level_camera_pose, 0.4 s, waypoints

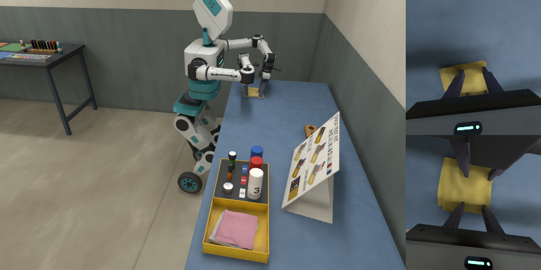R 299 872 1789, 14 99 -1, -11 1 -99, 54. L 394 872 1777, -15 99 1, -11 0 -99, 54. Base. Camera 888, -1 57 82, 100 1 0
R575718697514599499489501401054 L599718694485599501489500401054 B500500500

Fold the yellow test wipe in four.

R575714696514599498489500401060 L599714694485599502489500401060
